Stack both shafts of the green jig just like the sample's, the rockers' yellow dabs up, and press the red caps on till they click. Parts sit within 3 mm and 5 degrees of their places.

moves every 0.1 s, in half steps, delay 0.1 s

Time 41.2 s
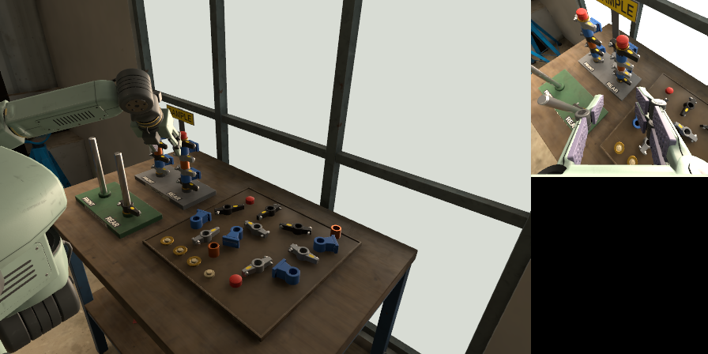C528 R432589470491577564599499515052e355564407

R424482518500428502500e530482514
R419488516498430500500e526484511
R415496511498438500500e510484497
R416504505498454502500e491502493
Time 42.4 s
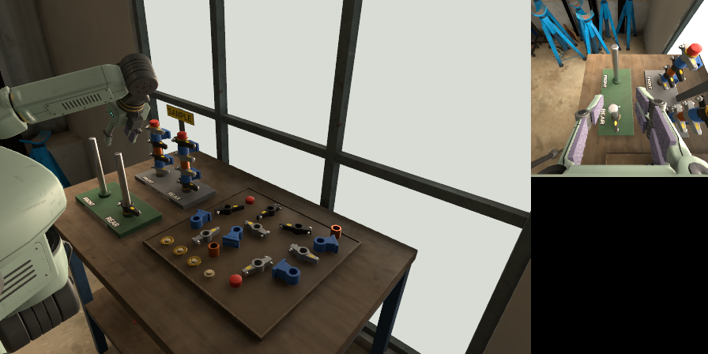C528 R404586474452577543567500574052e356563407

R506498503500500500523
R517498506
R538504513
R559512519500502500500
R581522522502518502500
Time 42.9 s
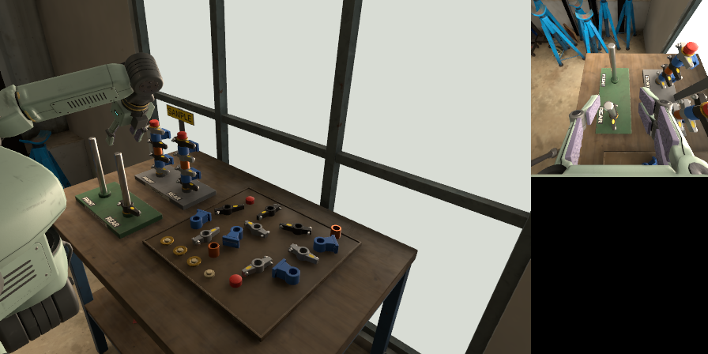C528 R409587476452577543567500574071e362562411

R593530520502538502500
R588532513504556501500
R576530509504566501500
R567530502504572501500
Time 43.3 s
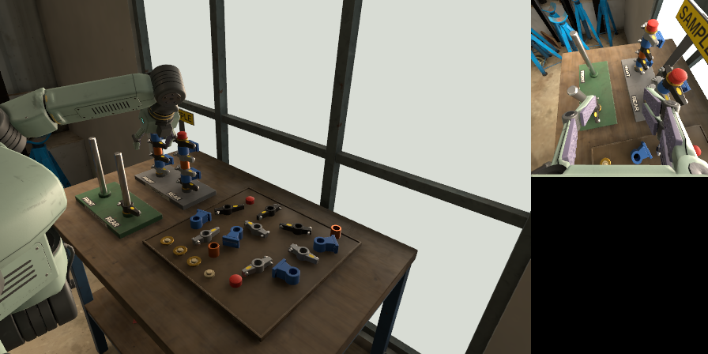C528 R428593479466575557586500551075e364565416

R566532498504574501500
R566530496504572499500
R565532492504574498500
R563534488502574498500e460582505
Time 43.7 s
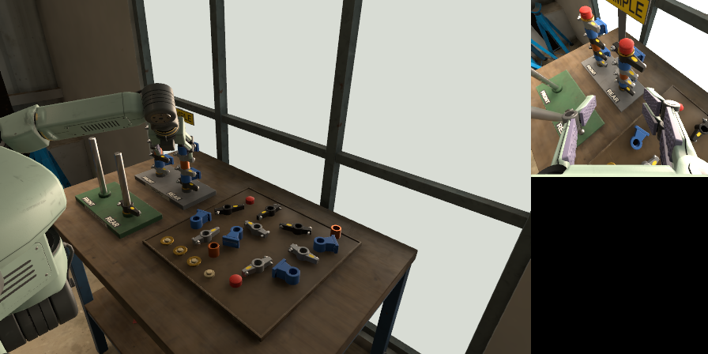C528 R442600479499573568600501501075e356577417

R562534484502574498500
R562534480502574498500
R559534476502572500500
R557536473500574500500
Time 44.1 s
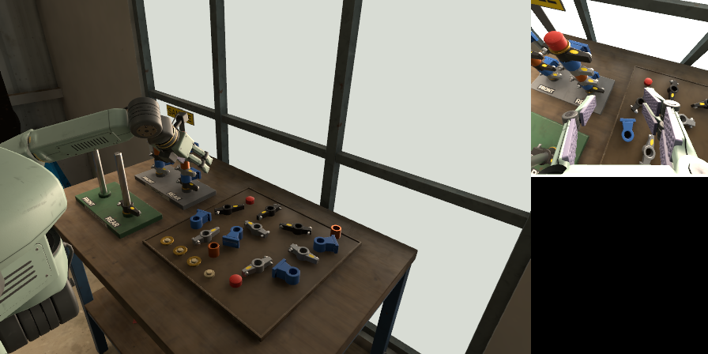C528 R455607475534573560587500450075e351593418

R557536471498574500500
R553536469498572500500
R552536465498572500500
R550536461498572502500
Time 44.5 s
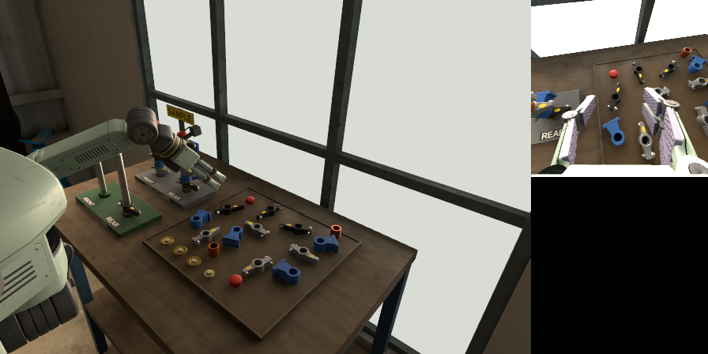C528 R467615469559574534549500413075e353608422

R547538458499572504500
R545538454499572504500
R540540453501570504500
R536544447501562504500
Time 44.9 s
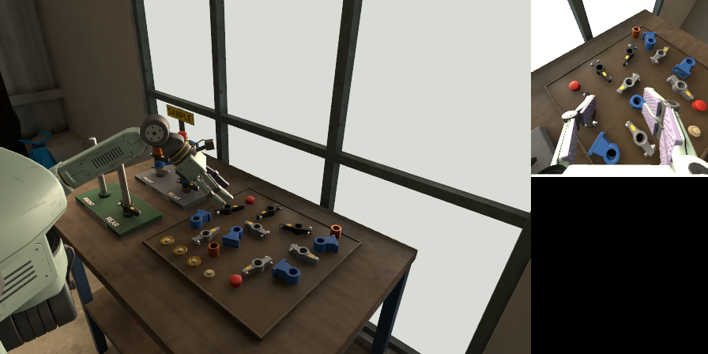C528 R477623459566575499498500400075e363617429

R529548444501550504500
R517540456500528502500
R507524475500510500500
R501510490
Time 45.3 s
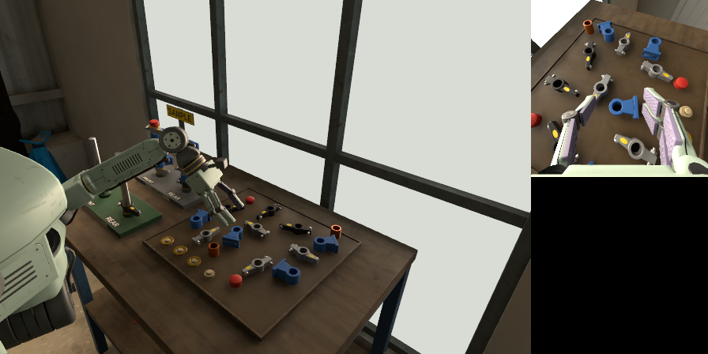C528 R482631450561577480469500405075e368621431

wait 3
R500500500
hold
hold
R500522500
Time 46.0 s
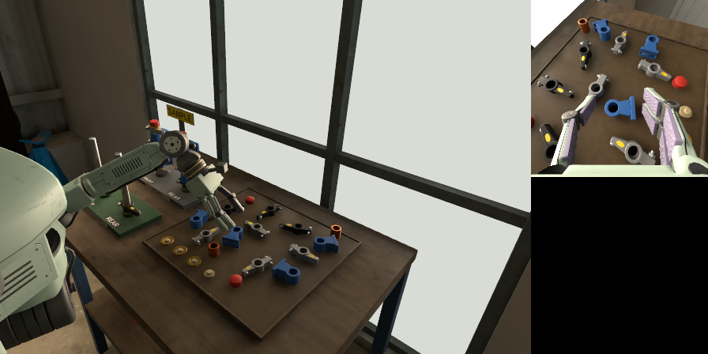C528 R482632448561577480469500405075e368622431

R500544500
R502550500
R500544500
R500534500
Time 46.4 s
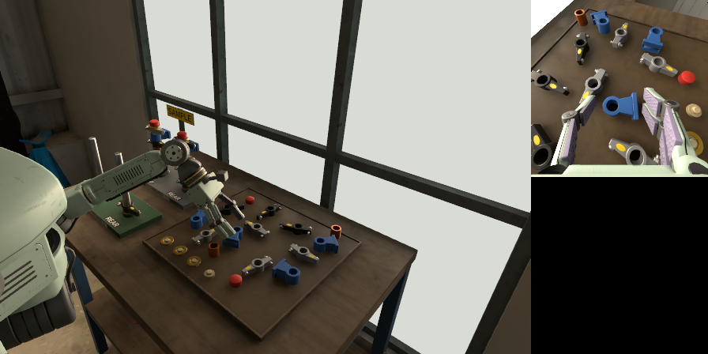C528 R482639448561577480469500405075e367626430

R500524500
hold
hold
R500500500500498500477
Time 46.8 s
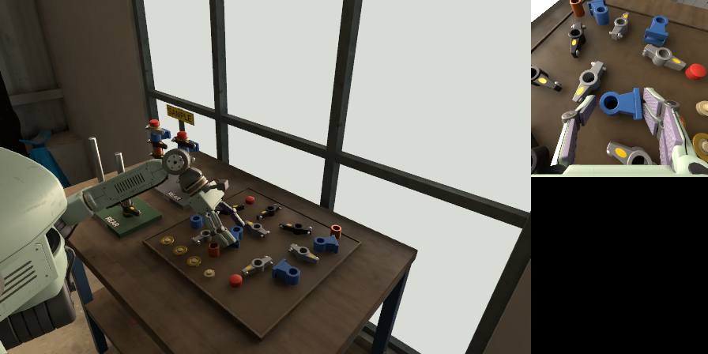C528 R482645448561576480469500405075e366630429

hold
hold
hold
hold
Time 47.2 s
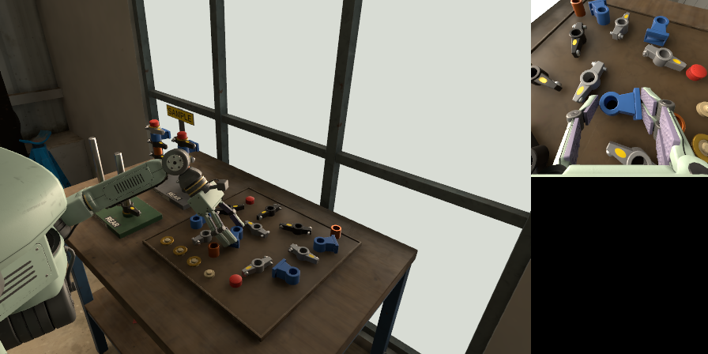C528 R482645448561576481470500405061e366630428

hold
hold
hold
hold
